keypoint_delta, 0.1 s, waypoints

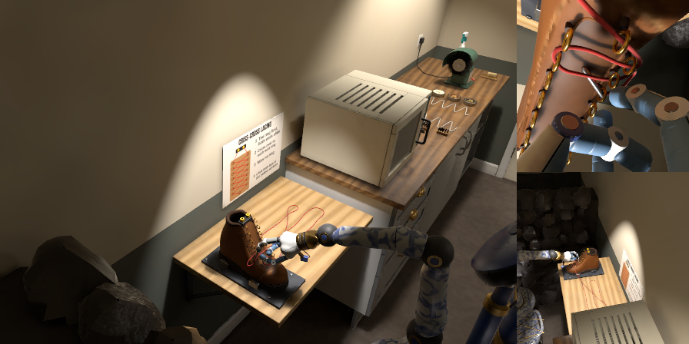R 68 1091 1177, -80 55 25, -41 -20 -89, 24, tips 0 29 102, 13 8 146, -13 8 147. Base. Camera 2038, 3 54 84, 100 -5 0

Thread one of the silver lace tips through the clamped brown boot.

R507506517485496471497495477t500500499i500500500m500500499 B500500500
